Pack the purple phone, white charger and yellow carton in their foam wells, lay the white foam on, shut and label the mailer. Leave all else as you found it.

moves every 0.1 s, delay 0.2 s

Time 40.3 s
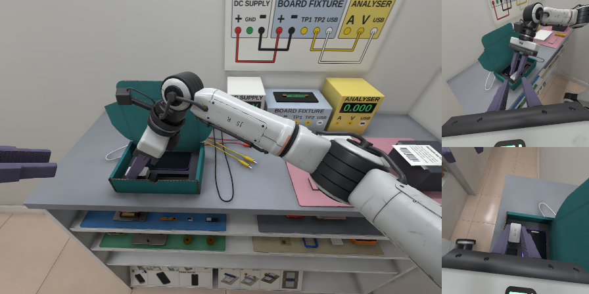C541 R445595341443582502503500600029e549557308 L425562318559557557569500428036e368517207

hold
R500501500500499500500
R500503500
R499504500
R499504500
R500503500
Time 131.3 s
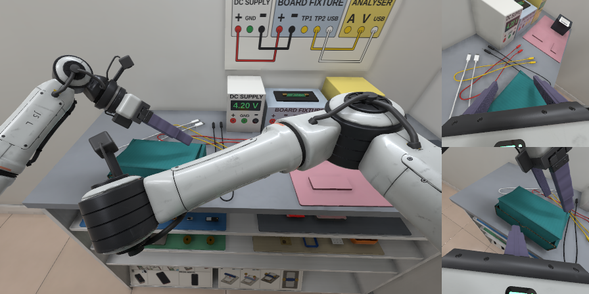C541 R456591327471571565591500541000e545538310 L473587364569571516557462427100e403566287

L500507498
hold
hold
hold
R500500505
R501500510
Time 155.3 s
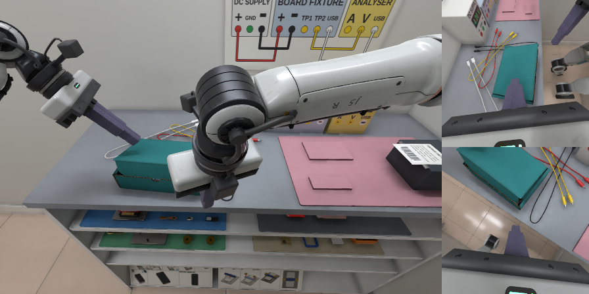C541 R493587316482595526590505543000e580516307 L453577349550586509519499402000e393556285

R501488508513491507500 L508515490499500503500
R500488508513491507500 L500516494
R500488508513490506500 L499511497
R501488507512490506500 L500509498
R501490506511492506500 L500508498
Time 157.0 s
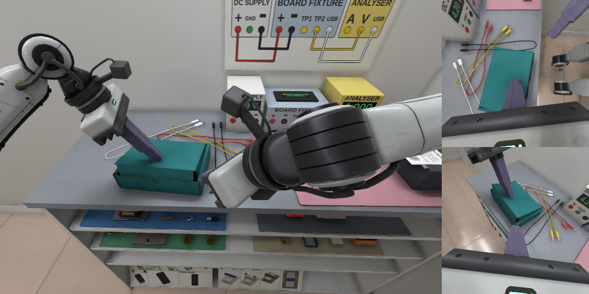C541 R493577323454574549574500568000e598520300 L462583344542590511522502402000e393559284

R500501501
hold
R500501502500501500500 L501514496
R500502511501506499500e490495504 L501511496
R500504521501512498500 L500507497
R499504527502516497500 L500503498
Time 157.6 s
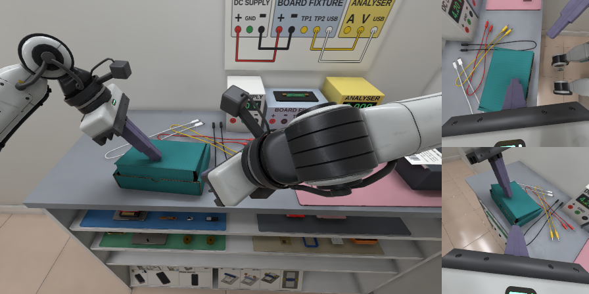C541 R493577324455574550575500566000e598520301 L461583344541590511522502402000e393559284

R500505528502517497500 L499500499
R500504528502517497500 L498496500
R501504528502517497500e469495508 L498493502
R501505528502518496500e468496508 L499494503
R501505528503518496500
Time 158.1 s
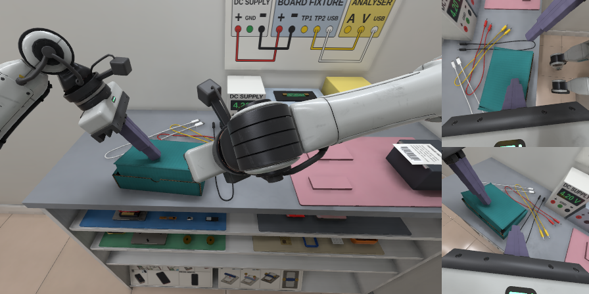C541 R493580338476574563591494542000e584518306 L461582344541591509521500402000e394558285

R501505527503517497500
R501504527503517497500
R501505527502517497500
R500505526502517497500
R500506522502514497500
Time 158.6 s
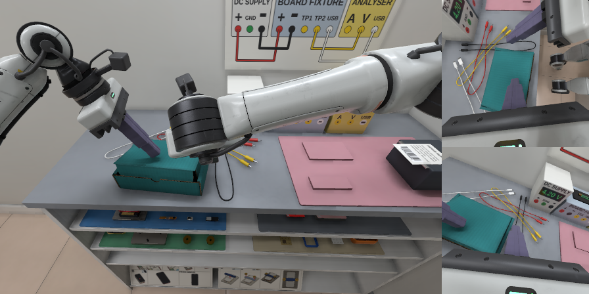C541 R494583355506572569599486506000e563519310 L461581344541591509521500402000e395557286

R498509517502511498500
R496512510502506499500
R495512504
R496511500
R499509500
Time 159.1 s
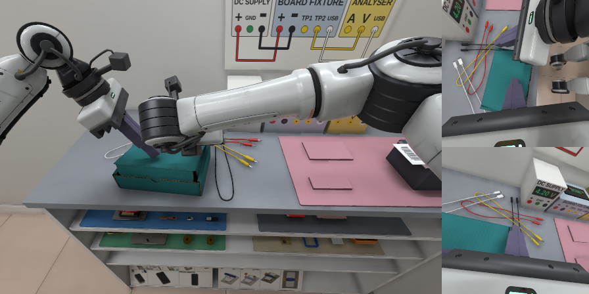C541 R492588362521570569598482489000e552524310 L461581344541591509521500402000e395557286

R500508500
R500509500
R500509500
hold
hold
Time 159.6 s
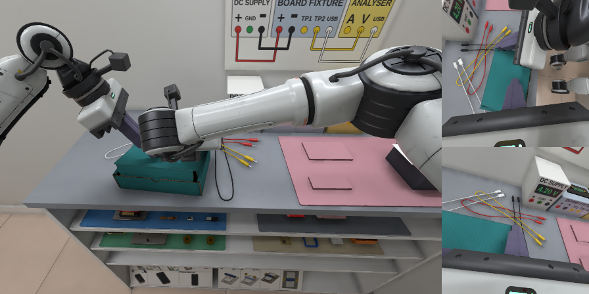C541 R492589363520569570598483488000e551525311 L461581344541591509521500402000e395557286

hold
hold
L499501502
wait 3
L500504500500499500500
L500507499500498500500
L500508499
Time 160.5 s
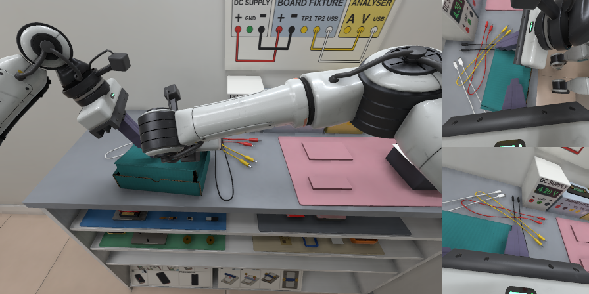C541 R492589363520568570598483488000e551525311 L461582344541591509522500402000e394557286

L501507499
L501508499
L501510498
L502513497
L502515496
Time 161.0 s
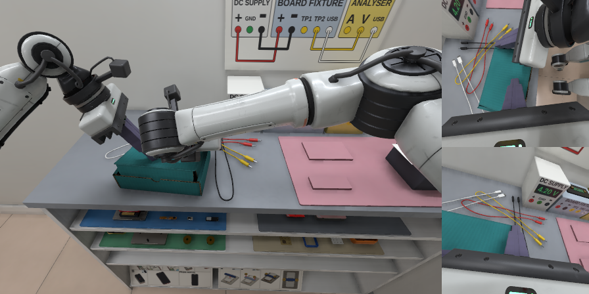C541 R492589363520568570598483488000e551525311 L461583344541591511523501403000e393558285

L502516496
hold
hold
L501512497
L500507498
L500503499
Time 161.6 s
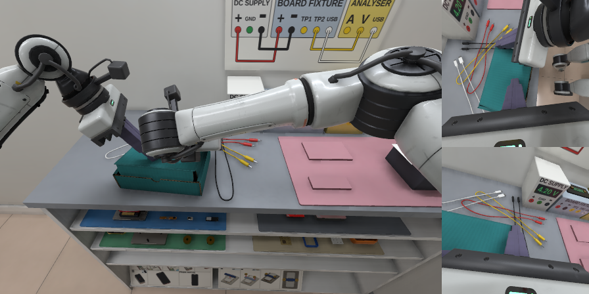C540 R492589363520568570598483488000e551525311 L461583344541590512523502403000e393559284

L500500500
L500498501
L500498502499500500500
L501501502
L501505500
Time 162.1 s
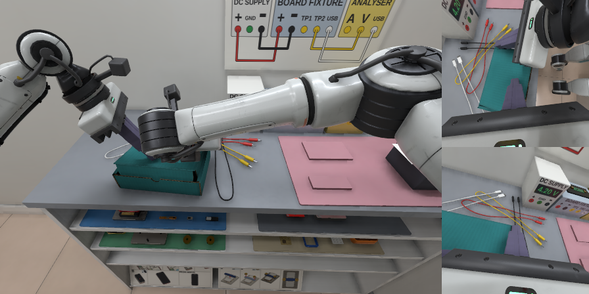C541 R492589363520568570598483489000e551525311 L461582344541591510523500403000e394558285

L501508498
L501510498
L501513497
L501515496
L501516496
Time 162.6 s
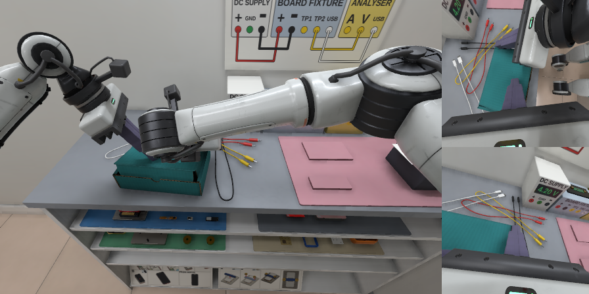C541 R492589363520568570598483489000e551525311 L461583344541590511523501403000e393559284

hold
hold
L501510497
L499505498
L498498499
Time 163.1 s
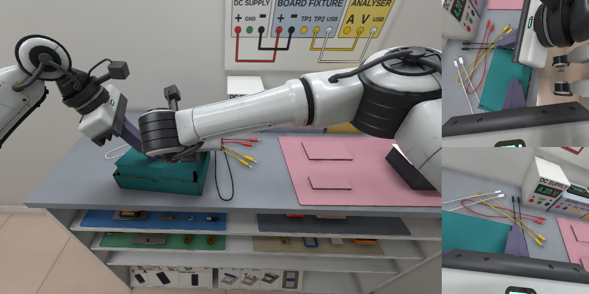C540 R492589363520568570598483489000e551525311 L461583344541590512524502403000e393559284

L495491501498499500500
R500504500 L491488505501494500500
R501499500 L489489511504489499500
R502491496 L489495513505485499500
R503483492499499500500 L489500513505484499500
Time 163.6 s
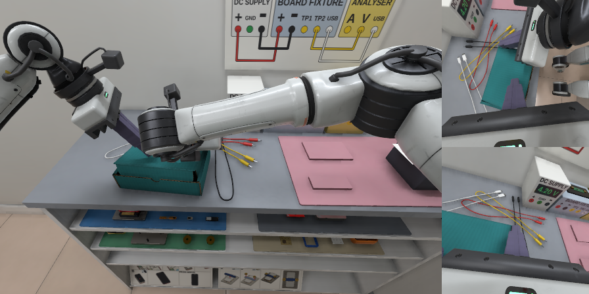C541 R492589362520569570598483489000e551525310 L458579345541590514529502404000e392557284

R502480490498495500500 L488502513506483498500
R499483489496490500500 L488502513506483498500
R494489491495487500500e517487498 L488502513506483499500
R491495493494484500500 L489502513506483499500
R490497494494483500500 L488502513506483498500
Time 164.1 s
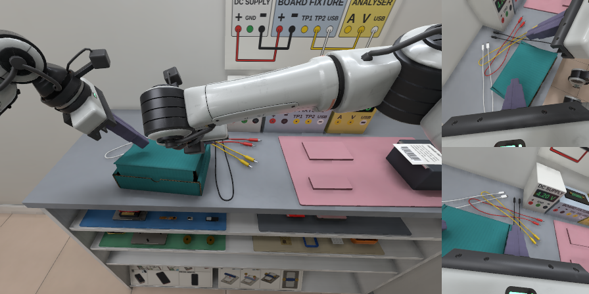C541 R492581358513572568598483500000e557520310 L452579352535587535557510419000e387558278

R490498494494483500500 L488502513506483498500
R490498494494483500500 L487502513506483499500e498508494
R490498493494482500500 L487502512506483499500
R490498493494483500500 L488502512506483498500
R490497493494483500500 L487502512506483498500
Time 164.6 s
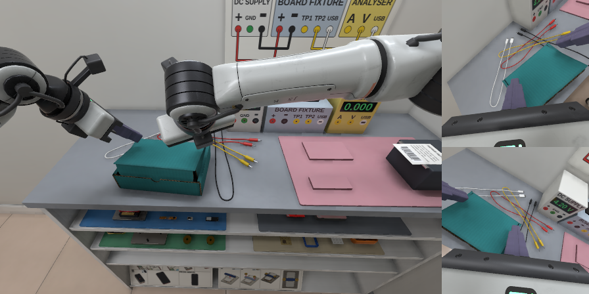C541 R486579354490580559592484536000e567517309 L445580360521580556582516445000e385562274

R490497493494483500500 L486502512506483499500
R491498493494483500500 L487501512506483499500
R491498492494483500500 L487502511505483499500
R491497492494482500500 L488504510505484499500
R491497492494482500500 L493509508504489499500
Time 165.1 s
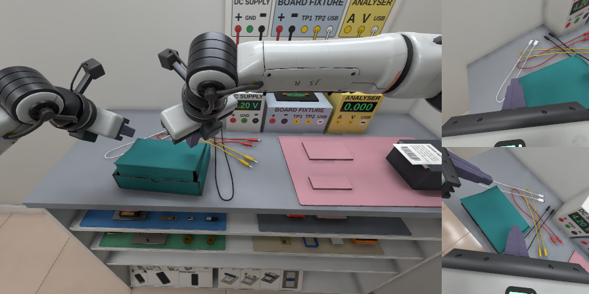C541 R481577350474586544576490565000e573519309 L437581366504573568596518476000e386565274

R491498492494483499500 L498514504503494500500
R491497492494483499500 L501516501501497500500
R490498492494483500500 L503514500
R487504495495488500500 L502512500
R484510498497493500500 L501510500
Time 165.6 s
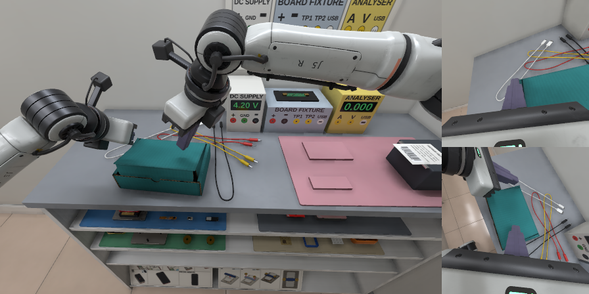C541 R477576346464590526553497585000e573522309 L436587368496570571598517488000e388568273

R489507499 L500508500
R496503500500499500500 L500510500
hold
hold
hold
